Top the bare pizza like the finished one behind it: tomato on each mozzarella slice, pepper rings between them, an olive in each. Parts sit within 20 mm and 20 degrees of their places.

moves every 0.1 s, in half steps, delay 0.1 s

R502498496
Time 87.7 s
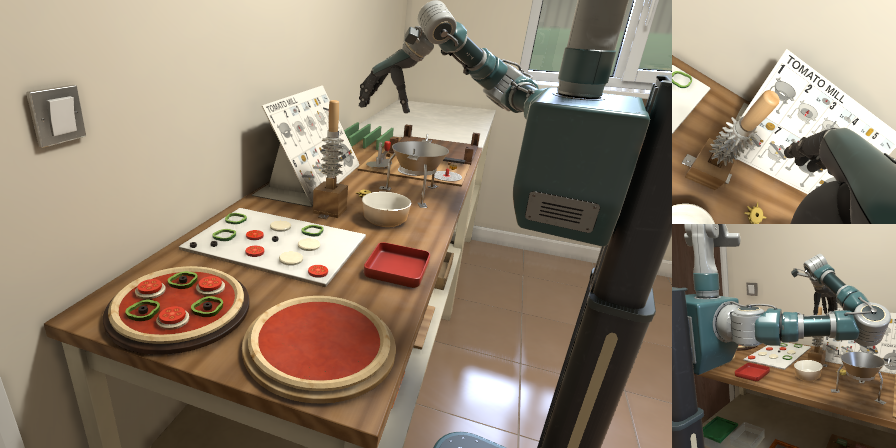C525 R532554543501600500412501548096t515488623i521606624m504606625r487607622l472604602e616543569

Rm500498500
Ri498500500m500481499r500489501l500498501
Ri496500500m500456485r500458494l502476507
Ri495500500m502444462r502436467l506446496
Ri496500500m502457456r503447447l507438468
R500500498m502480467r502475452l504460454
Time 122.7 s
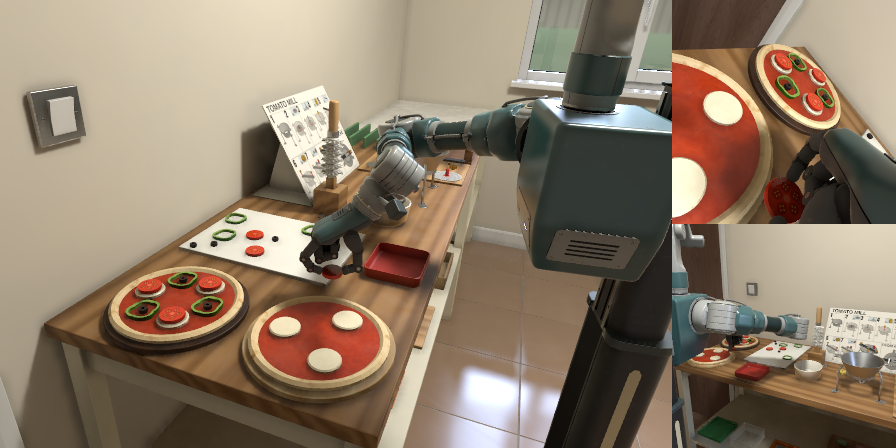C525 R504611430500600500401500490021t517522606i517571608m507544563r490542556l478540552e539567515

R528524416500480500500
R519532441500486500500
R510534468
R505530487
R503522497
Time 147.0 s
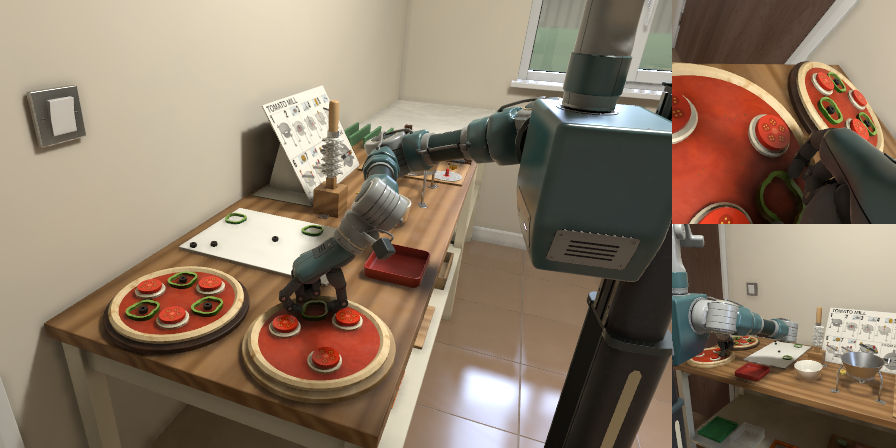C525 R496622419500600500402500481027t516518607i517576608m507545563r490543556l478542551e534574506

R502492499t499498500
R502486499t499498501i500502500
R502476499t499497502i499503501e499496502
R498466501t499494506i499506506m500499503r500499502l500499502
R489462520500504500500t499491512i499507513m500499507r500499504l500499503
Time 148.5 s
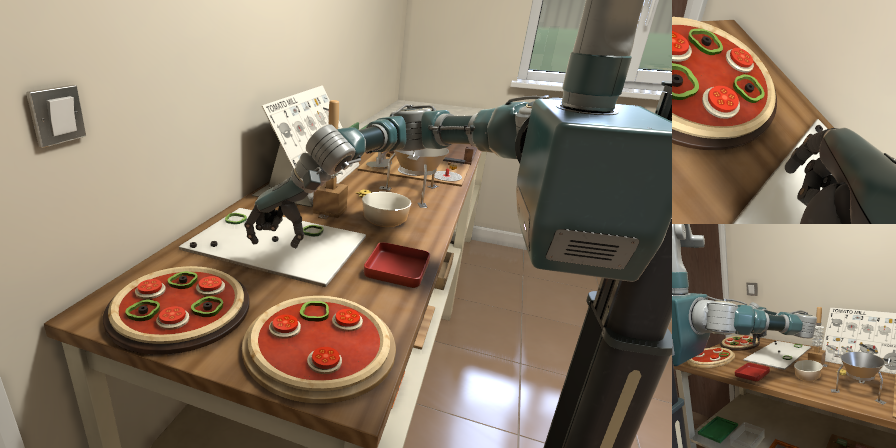C525 R472609462500600500401500513043t515507620i515587621m507543574r490540566l479540558e548563524

R445500600500526500500
R447502600502526501500
R448502598501524502500l501500501
R446506598501524502500
R445508600500524500500
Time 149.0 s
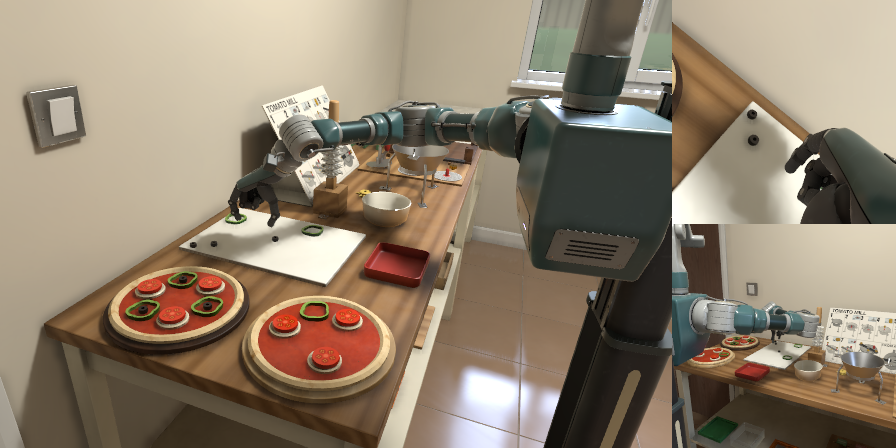C525 R458609488500600500406500534044t515506620i515587621m507543574r490540566l479539559e550561526

R446512598500522500500
R449514592501518502500
R457518580501514502500
R468520562502512501500
R477524540502508501500
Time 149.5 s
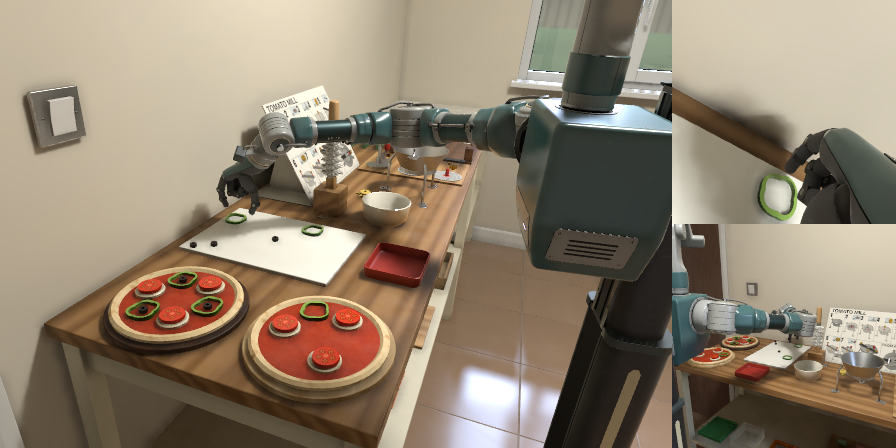C525 R444613512500600500413500550044t515506620i515587621m507543574r490540566l479539559e547561524

R488524522502504500500
R496518509
R499510502499502502500
R501504496
hold
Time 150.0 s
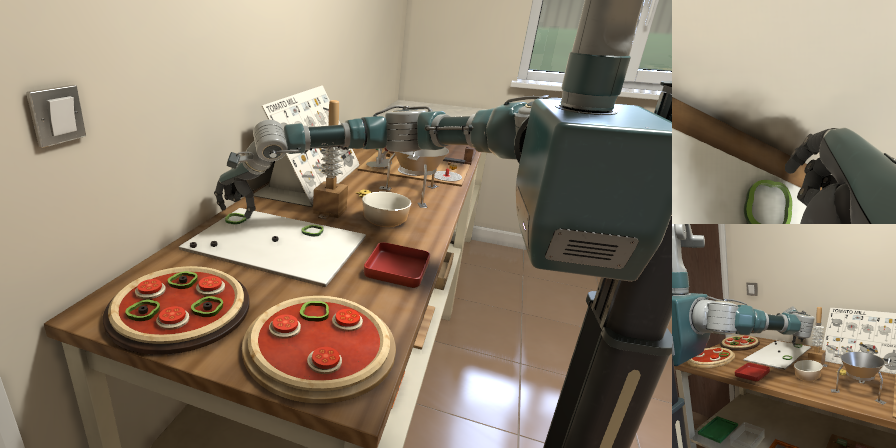C525 R442618517500600500415500553044t515506620i515587621m507543574r490540566l479539559e545563522

hold
hold
R502516499t500502498i500498496
R500532500t500505492i500495493
R500534500i500496492
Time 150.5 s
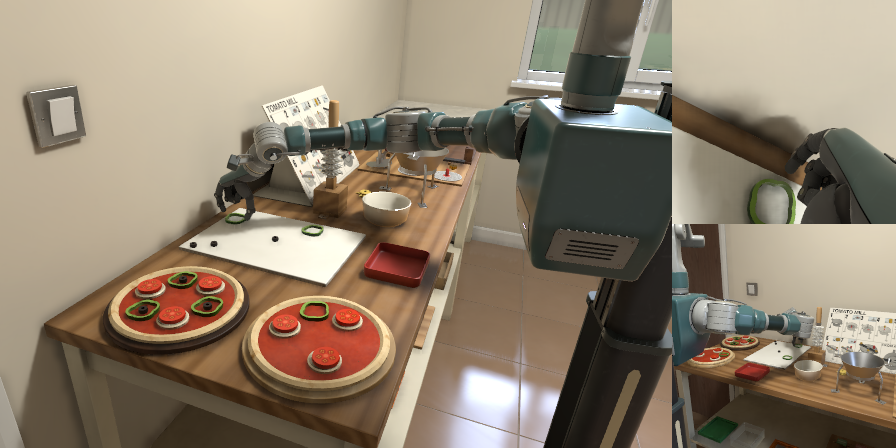C525 R442620517500600500415500553042t515508619i515585619m507543574r490540566l479539559e545563521

R501520498t500504492i500496492
Rt500505493i500496492
R502504499t501505495i501495495
Rt501505497i501495498
Rt501505499i501496500
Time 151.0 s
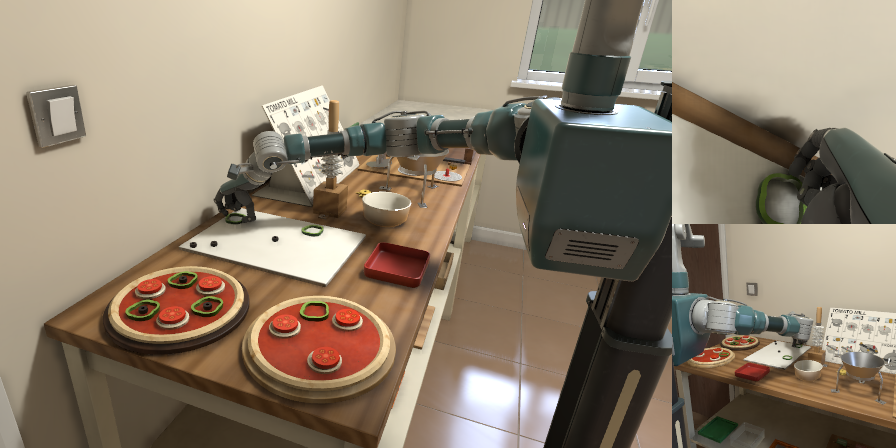C525 R441625518500600500415500553030t516516607i516578608m507543574r490540566l479539559e544565521

R501498496t500501500i500499500
Rt499503500i500497499m500500498r500500499l500500499
Rt500503499i500496498m500500497r500500497l500500497
Rt501505499i501494498m500500497
Rm500500497r500500497
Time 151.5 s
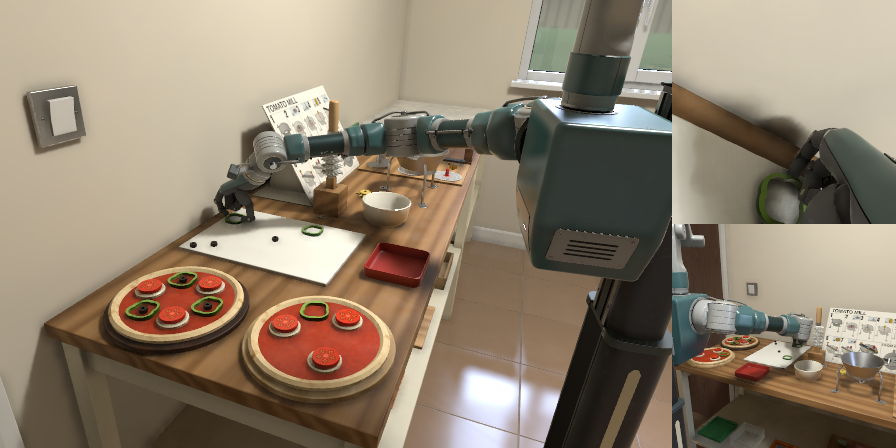C525 R441624517500600500415500553028t516517607i516576608m507543572r490540564l479539558e544566520

Rt500505499m500500497r500500497l501501498
Rm500500497l501501498
Rm500500497r500500497l501501498
R502492499m500500497r500501497l500500498
R503484497
R504474491502496501500m500500497r500501497l500500498
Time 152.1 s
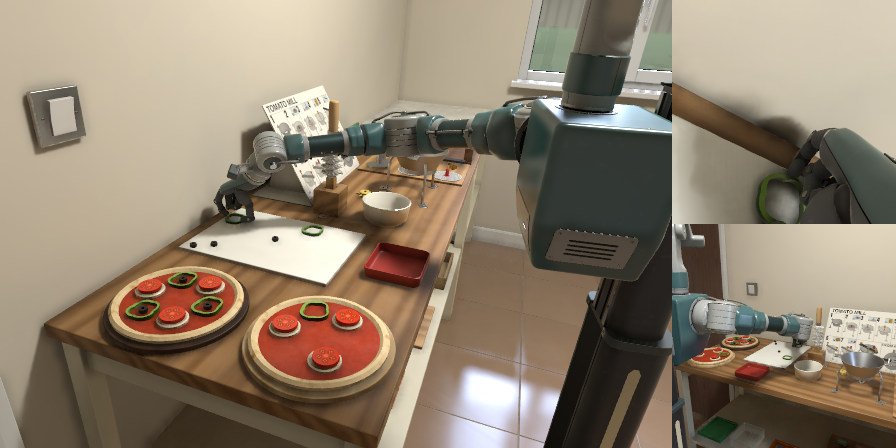C525 R441624517500600500415500553027t516518607i516575607m507543567r490540560l479540554e544565521

R507466479502494501500
R518462455500488500500
R527466428500482500500m500501498r500501499l500501499
R536472408500474500500
R540476395500468500500
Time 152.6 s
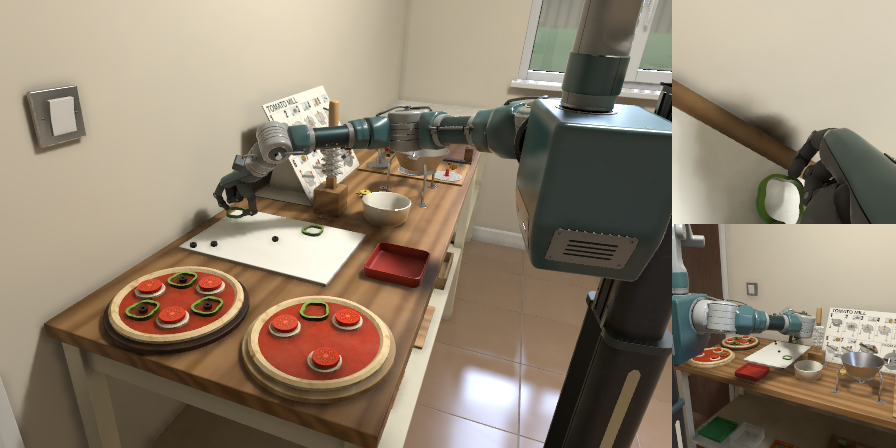C525 R444617509500600500411500546027t516518607i516575607m507543564r490541557l478541552e547563523

R541480391501464498500m500501499r500501499l500501499
R539486388501462498500
R539490390500462500500
R540492393500462500500
R539492396498460499500
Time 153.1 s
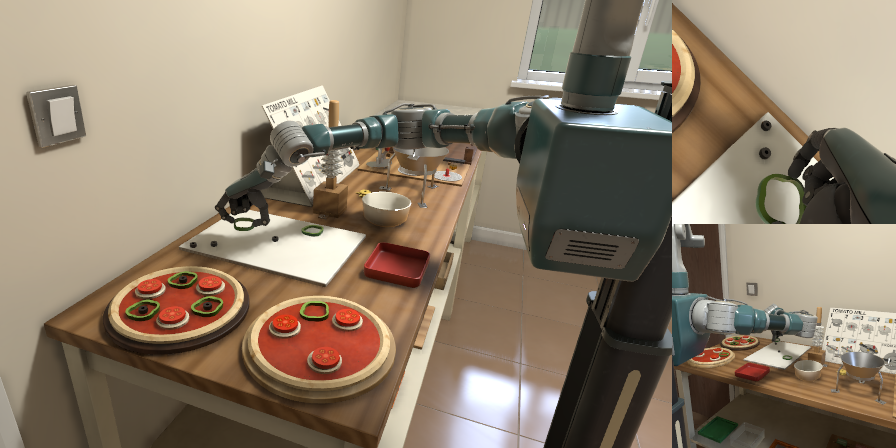C525 R454612482500600501401499516027t516518607i516575607m507545562r490543556l478542551e548562524

R537494398498460499500
R537496398500460500500
R536496400501460498500
R536496400501460498500
R536498402500462500500
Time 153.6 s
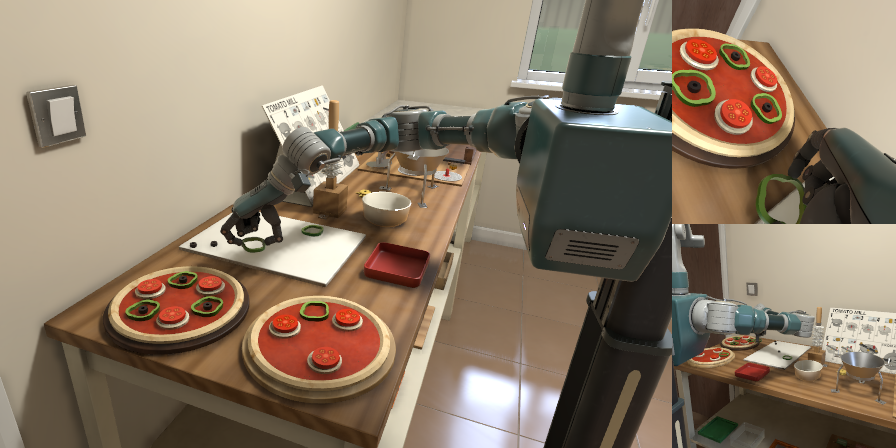C525 R464611456500600501402500480027t516518607i516575607m507545562r490543556l478542551e545563522

R539500398500462500500
R539502398500460500500
R538502394498460499500
R540504393498462499500
R541506391500462500500
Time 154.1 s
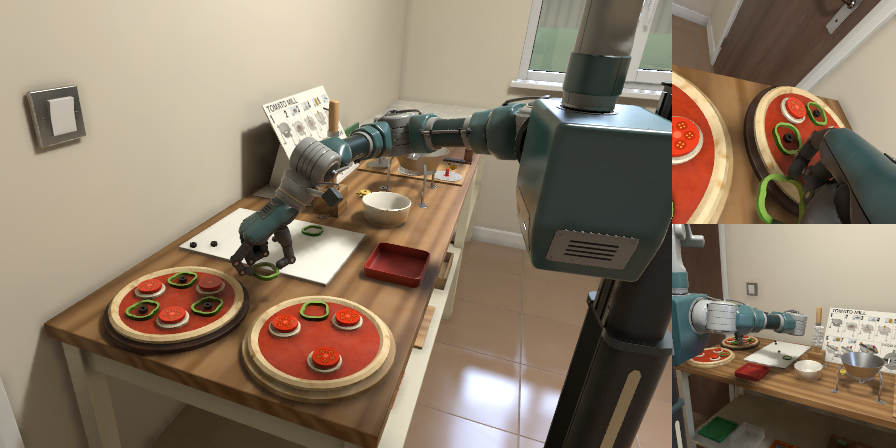C525 R473611430500600500415500447027t516518607i516575607m507545562r490543556l478542551e537564514

R541508389500464500500
R541512389500466500500
R540516393500470500500
R534520408500476500500
R527524428500482500500
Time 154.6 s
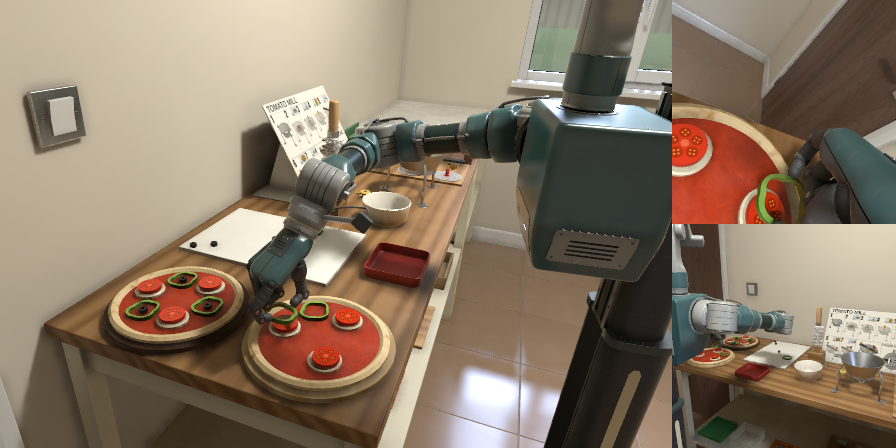C525 R484614402500600500436500424027t516518607i516575607m507545562r490543556l478542551e526566499

R517530459500488500500
R506530483
R503524497
R502514501
R501506498
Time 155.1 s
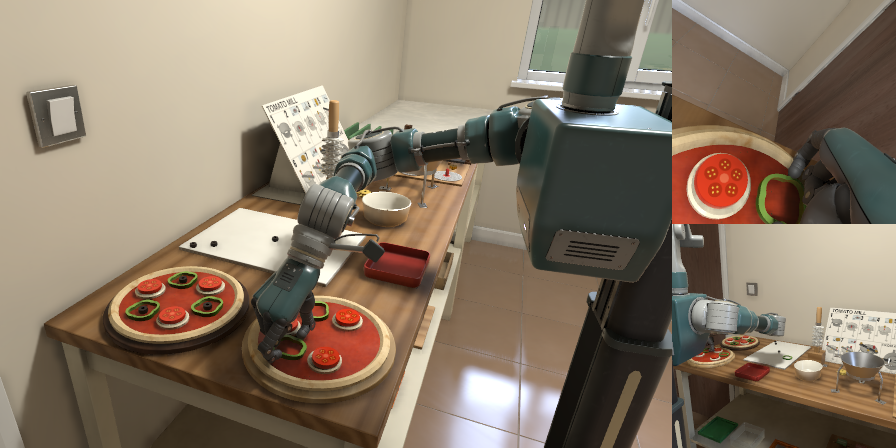C525 R487621392500600500443500418027t516518607i516575607m507545562r490543556l478542551e524570491

R500502498
hold
hold
Rt501502500i500498500
R500496498t500501500i500499500
R500492498t499499500i500501500
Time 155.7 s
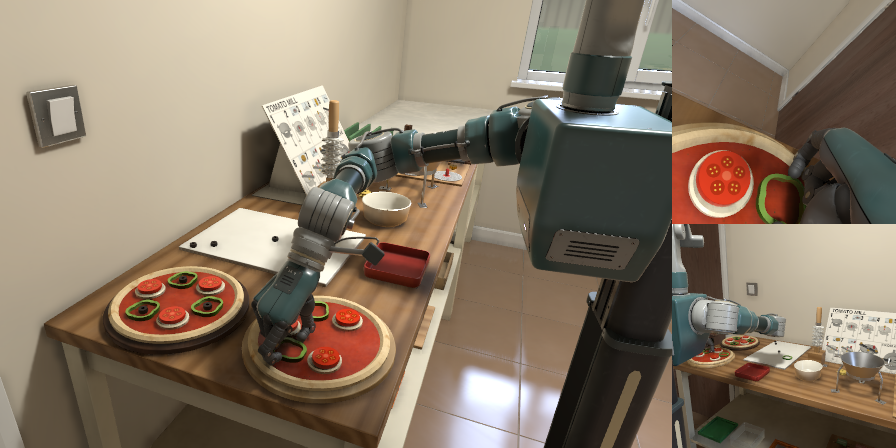C525 R487622392500600500443500418027t516518607i516575607m507545562r490543556l478542551e524571491

R502486499t499498500i500502500
R502478499t500497501i500503501
R501468502t499494505i499506505m500499503r500499502l500499502
R502462523500506500500t499491511i499507512m500498507r500499504l500499503
R505462553500512500500t499493511m500499509r500497505l500498504e521488547
